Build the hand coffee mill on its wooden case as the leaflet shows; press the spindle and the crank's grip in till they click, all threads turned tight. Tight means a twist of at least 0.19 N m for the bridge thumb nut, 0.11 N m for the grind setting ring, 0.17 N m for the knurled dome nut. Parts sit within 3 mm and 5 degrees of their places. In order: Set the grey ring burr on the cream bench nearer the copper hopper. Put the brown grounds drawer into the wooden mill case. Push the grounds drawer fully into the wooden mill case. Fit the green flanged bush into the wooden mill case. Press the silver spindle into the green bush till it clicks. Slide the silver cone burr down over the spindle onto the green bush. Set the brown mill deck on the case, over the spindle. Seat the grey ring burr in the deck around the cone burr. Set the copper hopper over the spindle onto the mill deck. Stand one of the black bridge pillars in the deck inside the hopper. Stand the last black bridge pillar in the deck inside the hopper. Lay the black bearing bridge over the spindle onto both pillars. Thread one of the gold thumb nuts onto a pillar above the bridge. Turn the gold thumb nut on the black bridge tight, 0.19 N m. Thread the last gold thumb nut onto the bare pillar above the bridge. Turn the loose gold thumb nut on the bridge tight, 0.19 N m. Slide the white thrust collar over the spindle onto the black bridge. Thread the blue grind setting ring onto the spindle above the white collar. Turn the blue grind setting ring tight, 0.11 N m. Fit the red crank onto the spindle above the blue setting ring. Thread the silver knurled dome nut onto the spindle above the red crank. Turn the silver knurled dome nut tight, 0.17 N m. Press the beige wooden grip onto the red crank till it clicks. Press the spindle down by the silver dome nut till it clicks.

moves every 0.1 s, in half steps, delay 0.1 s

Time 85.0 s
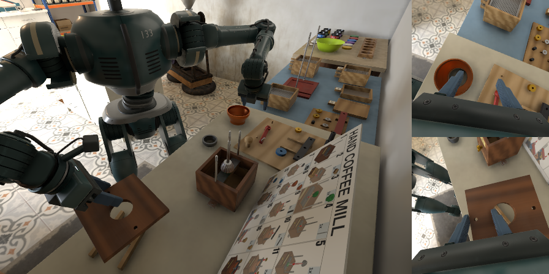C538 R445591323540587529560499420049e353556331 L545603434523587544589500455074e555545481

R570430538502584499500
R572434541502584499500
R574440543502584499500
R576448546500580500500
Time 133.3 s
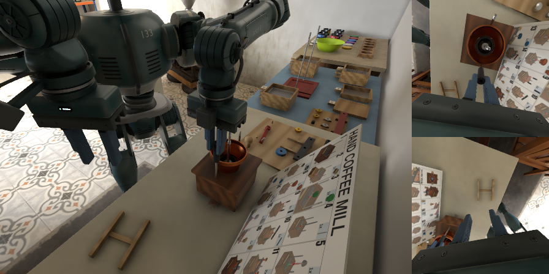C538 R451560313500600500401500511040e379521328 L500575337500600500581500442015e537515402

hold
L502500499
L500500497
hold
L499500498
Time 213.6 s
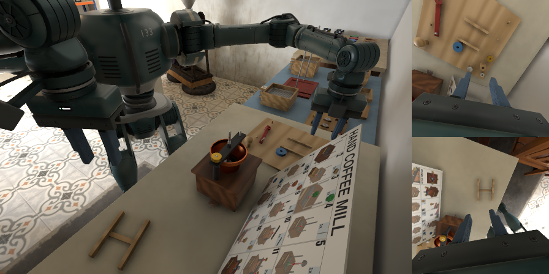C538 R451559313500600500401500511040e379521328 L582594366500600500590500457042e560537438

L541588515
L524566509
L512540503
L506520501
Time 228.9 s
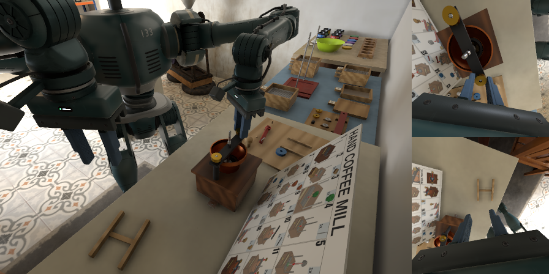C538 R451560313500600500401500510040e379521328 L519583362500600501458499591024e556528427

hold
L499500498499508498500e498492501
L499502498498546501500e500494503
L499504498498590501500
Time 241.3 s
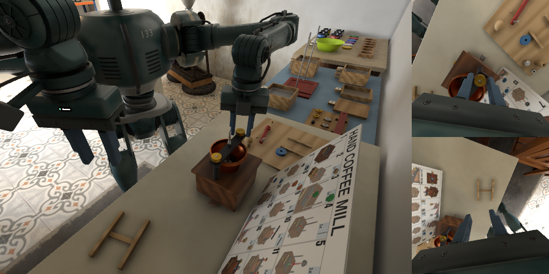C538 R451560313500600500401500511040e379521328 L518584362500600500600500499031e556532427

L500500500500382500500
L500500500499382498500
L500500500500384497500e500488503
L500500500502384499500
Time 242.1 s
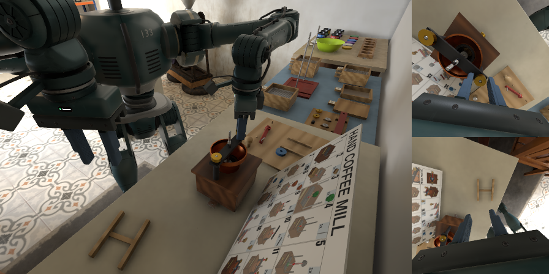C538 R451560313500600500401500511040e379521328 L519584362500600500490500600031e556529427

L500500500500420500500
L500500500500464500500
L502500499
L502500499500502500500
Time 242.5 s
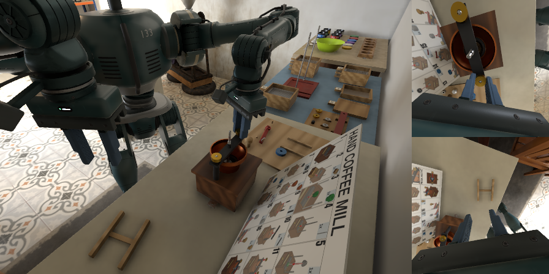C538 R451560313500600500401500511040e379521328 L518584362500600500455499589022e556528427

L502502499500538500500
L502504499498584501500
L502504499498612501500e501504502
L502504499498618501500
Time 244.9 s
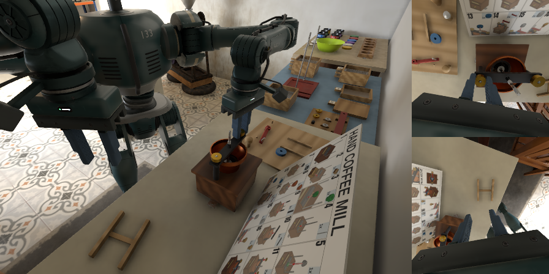C538 R451560313500600500401500511040e379521329 L518584362501600500413500450022e557535427

L500504500501620502500e501502502
L500502500501616504500
L500500500502582503500
L500500500501536502500
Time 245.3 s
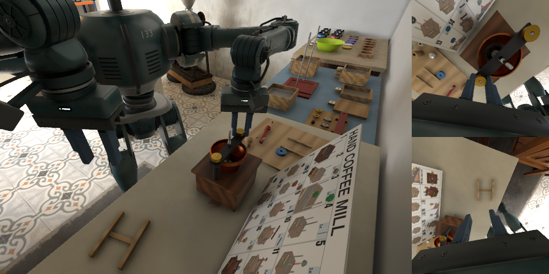C538 R451560313500600500401500511040e379521329 L518584362500600500403500523022e557536426

hold
hold
L502500499500500500510
L502500499500500500509
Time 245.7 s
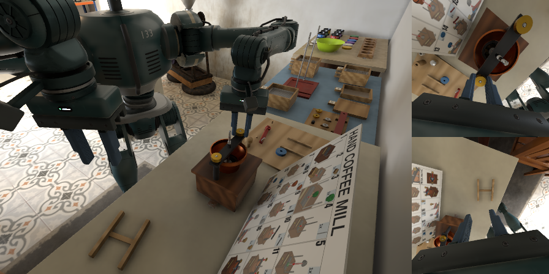C538 R451560313500600500401500511040e379521329 L518584362500600500403500526023e557536426

hold
hold
L498500501500484500500
L498500501500440500500
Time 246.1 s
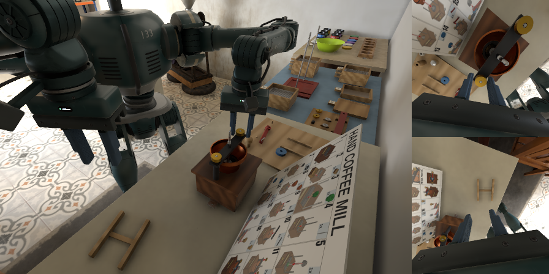C538 R451560313500600500401500510040e379521329 L518584362500600500402500518031e557536426

L500500500500402500500e501492504
L500500500500386500500
L500500500500384497500
L500500500500384497500
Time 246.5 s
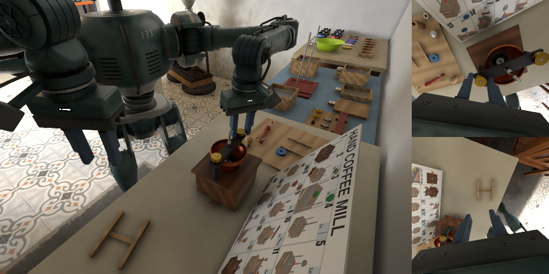C538 R451560313500600500401500511040e379521329 L518584362500600500413500450031e557535427

L500500500502382499500e501496502
L501500502500382500500
L500500500500382497500
L500502500500384497500e499494498
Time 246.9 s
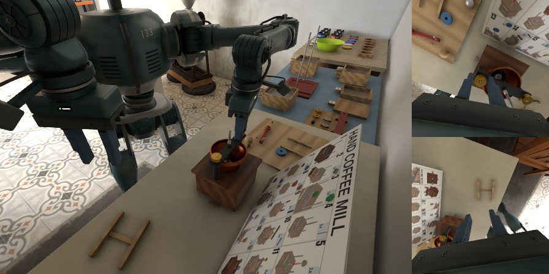C538 R451560313500600500401500511040e379521328 L519584362500600500479500402031e557535427

L499500498502384499500
L500500500500382500500e500490503
L500500500500382500500
L500500500500384497500
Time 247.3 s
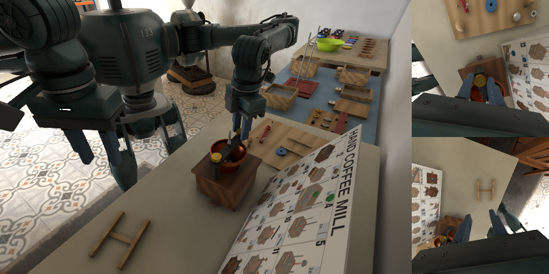C538 R451560313500600500401500511040e379521328 L519584362500600500559500419031e557533427

L500500500500384497500
L500500500502382499500e500488503
L500500500500382500500
L500498500500382500500
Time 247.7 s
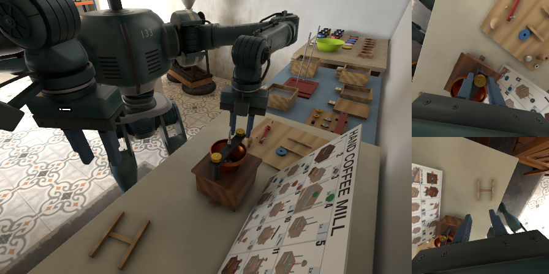C538 R451560313500600500401500511040e379521328 L518584362500600500600500499031e556532427

L498500501502384499500
L500500500502384499500e498494497
L500500500500384497500
L500500500500382497500
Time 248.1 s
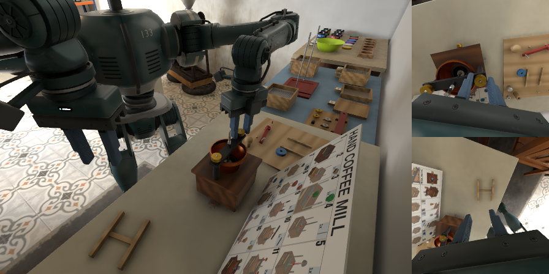C538 R451560313500600500401500511040e379521328 L518584362500600500575500566031e556531427

L500500500500382500500e498490501
L500500500500384500500
L502500499499384498500
L500502500502382499500
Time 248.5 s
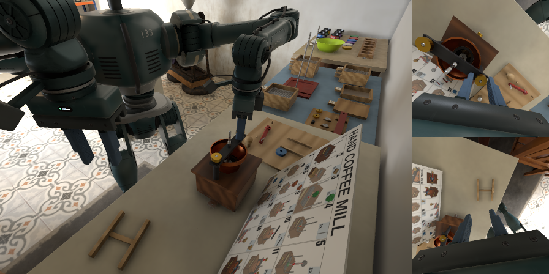C538 R451560313500600500401500510040e379521328 L518584362500600500502500600031e556529427

L500500500502400499469e498488501
L500500500502444499500
L500498500499482498500
hold
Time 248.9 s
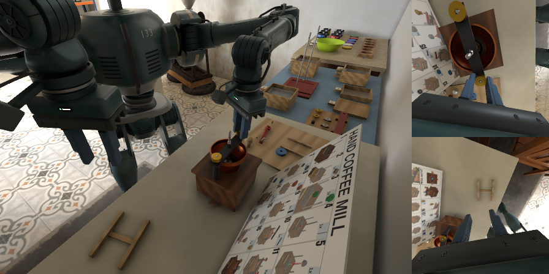C538 R451560313500600500401500510040e379521328 L518584362500600501457500590022e556528427

L500500500498516501500
L500502500498556501500
L500504500498592501500
L500504500500608503500
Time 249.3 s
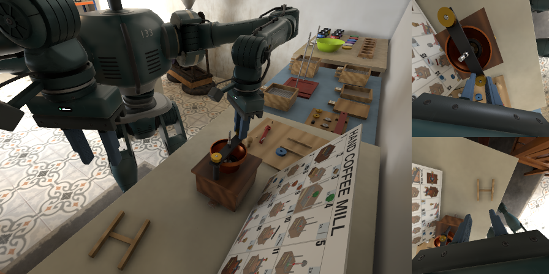C538 R451560313500600500401500511040e379521328 L518584362500600500490500600022e556529427

L500504500501612502500e500508497
L500504500501612502500
L500504500500612503500
L500504500500612503500e501504502
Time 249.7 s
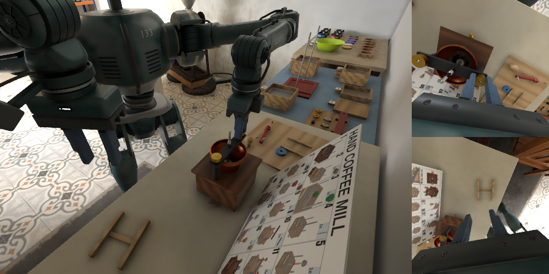C538 R451560313500600500401500511040e379521328 L518584362500600500564500577022e556531427

L500504500500612503500
L500504500500612500500
L500504500500610503500
L500504500500612503500e501504502
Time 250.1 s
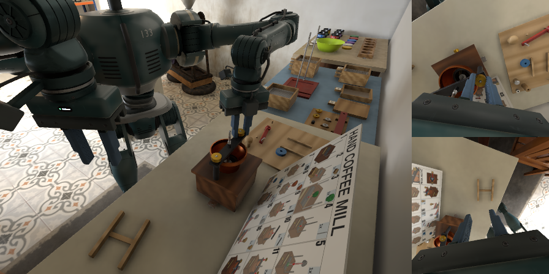C538 R451560313500600500401500511040e379521328 L518584362500600500600500508022e556532427

L500504500500612503500
L500504500500612503500
L500504500500612503500
L500504500500612503500e500502500
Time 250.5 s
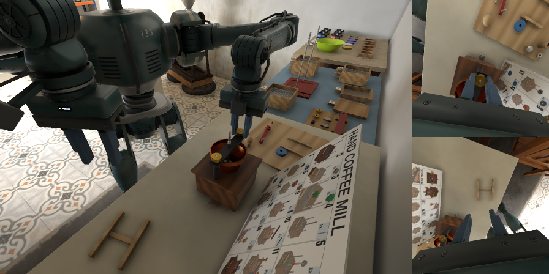C538 R451560313500600500401500511040e379521328 L518584362500600500576500435022e557533427

L501502502501602502500
L501502502501584502500
L500502500501566502500
L500502500501558502500
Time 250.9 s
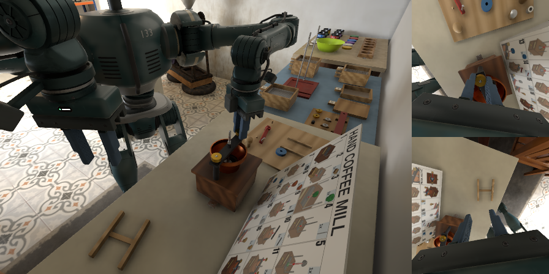C538 R451560313500600500401500511040e379521328 L518584362500600500524500403022e557534427

L500502500501558502500
L500502500501558502500
L500502500501558502500
L500502500501558502500e500498500
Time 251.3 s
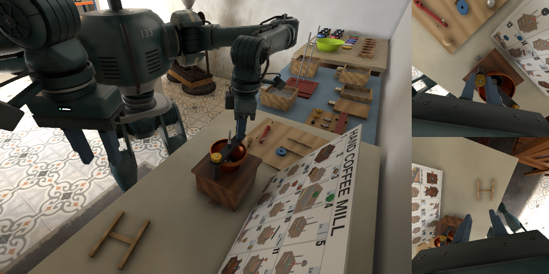C538 R451560313500600500401500511040e379521328 L518584362500600500482500402022e557535427

L500502500501558502500
L500502500501558502500
L500502500501558502500
L500502500500558503500
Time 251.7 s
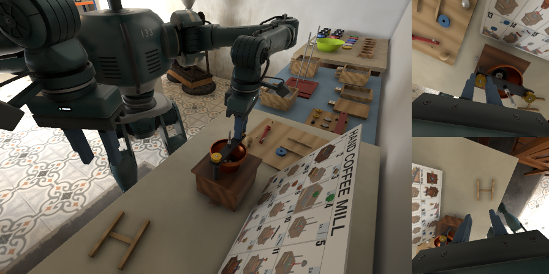C538 R451560313500600500401500510040e379521328 L518584362500600500441500419022e557535427

L500502500498554501500
L500500500500480500500
hold
hold
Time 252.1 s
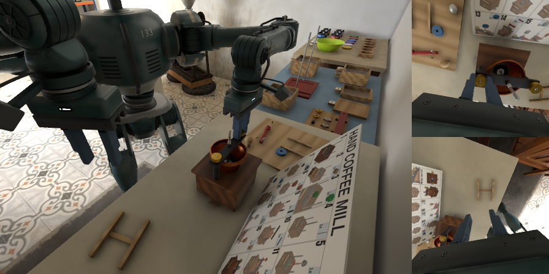C538 R451560313500600500401500511040e379521328 L518584362500600500443500418022e557536427

hold
hold
L500500500502510499500
L500500500500522500500
L500500500500530500500
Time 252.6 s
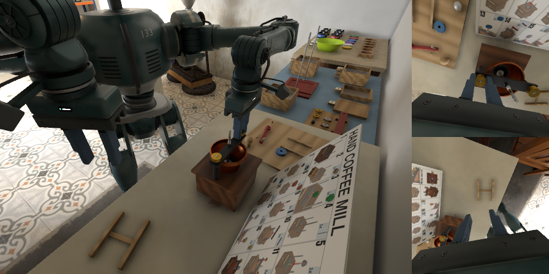C538 R451560313500600500401500511040e379521328 L518584362500600500439500421022e557536427

L500500500500530500500e499496498
L500500500500522500500
hold
hold
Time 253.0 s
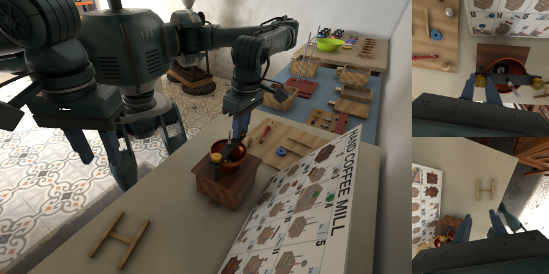C538 R451560313500600500401500511040e379521328 L518584362500600500429500430022e557536427

hold
hold
L500500500500502500511
hold
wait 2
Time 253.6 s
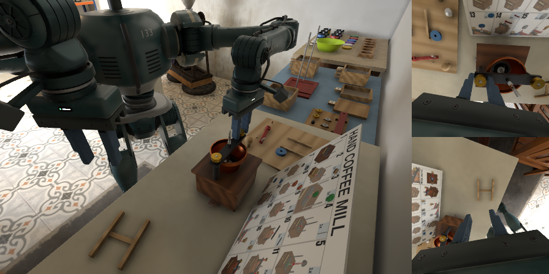C538 R451560313500600500401500511040e379521328 L518584362500600500428500430033e557536427

L500488500
L500466500
L509448498501488502500
L526440495502464503500
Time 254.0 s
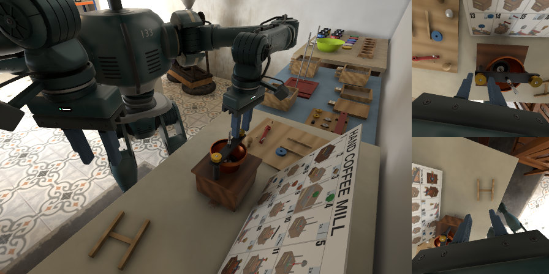C538 R451560313500600500401500511040e379521328 L518580362500600500428500430033e557533427

L550444493504438505500
L569454489505418506500e502480516
L581470488505406506500e503486518
L582486487503402508500e505496521
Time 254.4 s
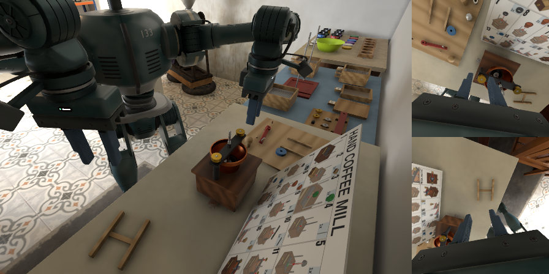C538 R451560313500600500401500511040e379521328 L530569361495600502468500405033e557530430

L582500487499402508500e507502522
L581512485497402510500
L581522485496404508500
L581534485496404508500
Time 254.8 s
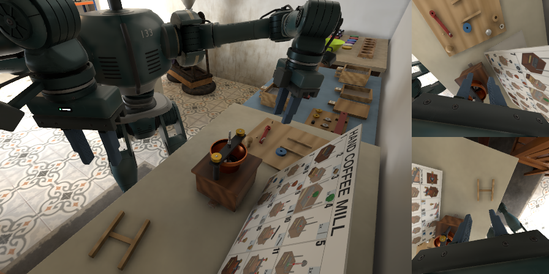C538 R451560313500600500401500511040e379521328 L547570358488599495537500407033e558532434

L583546484495406506500
L584560486494408505500e506520518
L581576488494430502500e505524514
L575590490496464501500e503530500
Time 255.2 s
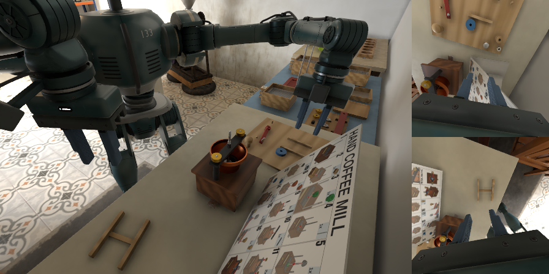C538 R451560313500600500401500511040e379521328 L564580354490598484587500450033e560536438

L560600491e499532488
L545606494e498532484
L529592496
L518568497
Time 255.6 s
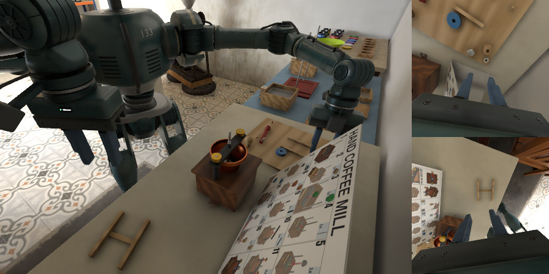C538 R451560313500600500401500511040e379521328 L576601353491598482591500458033e559543435

L509544498
L504522499
L500508500
hold
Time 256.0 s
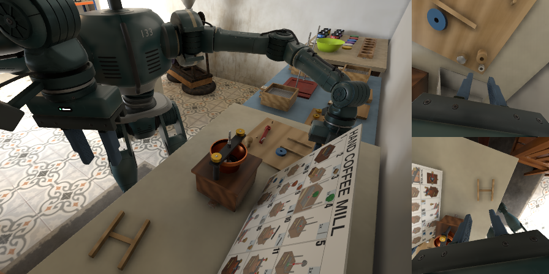C538 R451560313500600500401500511040e379521328 L577609352491598482590500457033e559546434

hold
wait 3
L500516497500502500500
L501532494
L499542496500502500500
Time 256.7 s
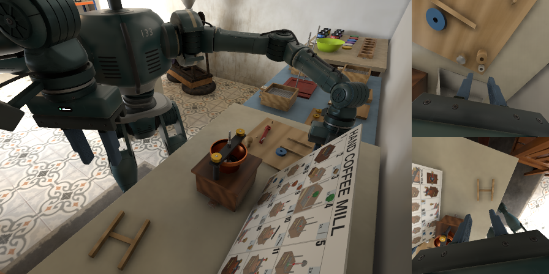C538 R451560313500600500401500511040e379521328 L577611352491598482590500457033e559547433

L499542498
L500540500
L500536500
L500522500
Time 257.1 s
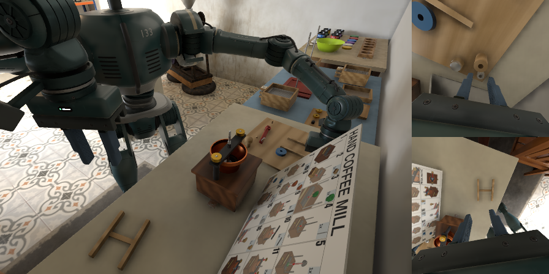C538 R451560313500600500401500510040e379521328 L577619352491598482590500456033e558550431

L500508500
hold
L500498500499500498467
L500500500
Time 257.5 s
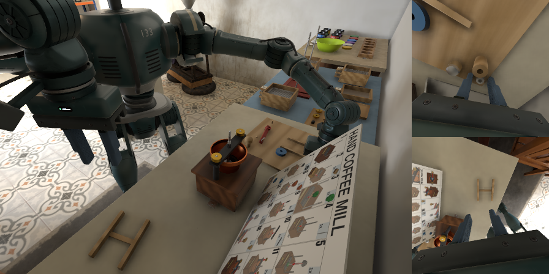C538 R451560313500600500401500511040e379521328 L577621352491598482590500456033e558551431

hold
hold
hold
hold
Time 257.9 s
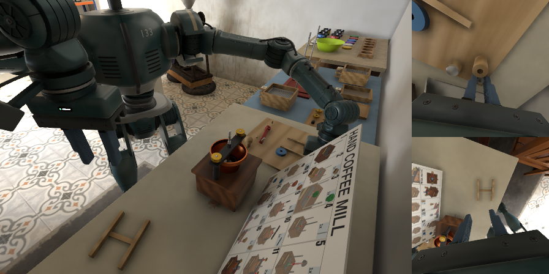C538 R451560313500600500401500511040e379521328 L577621352492598481590499456016e558551432

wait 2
L500480500
L500458500
L500436497e505472506
L500432500e503468508
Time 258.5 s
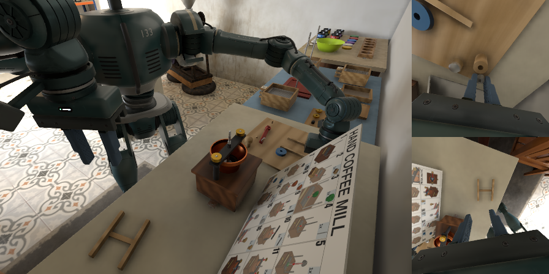C538 R451560313500600500401500511040e379521328 L577616352492598481590499456016e559548433

L494432502
L486434505
L464436512
L443430517501500502500
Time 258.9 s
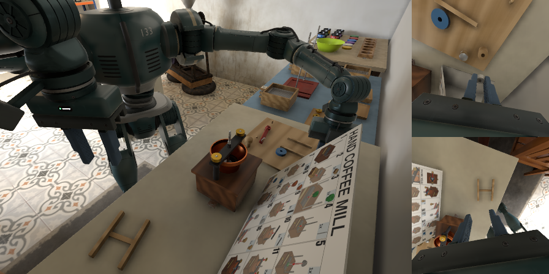C538 R451560313500600500401500510040e379520328 L575602352492598481590499456016e560542436

L424430521
L415432520501502502500
L411438518501510502500
L407440516501520502500e499476513
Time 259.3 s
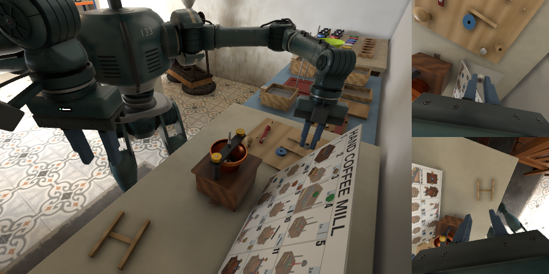C538 R451560313500600500401500511040e379520328 L560587357492598481589499455016e560538442

L402442512500534503500
L398446510501546502500
L398450506501556502500
L397452501500560500500
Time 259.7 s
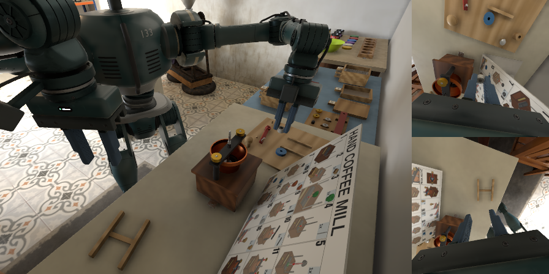C538 R451560313500600500401500511040e379521328 L539576359487598485575499433016e560534440

L395458495501562502500e488476449
L396464490501560502500e483476440
L401474476500556503500e478482429
L411486466498548501500e474486427
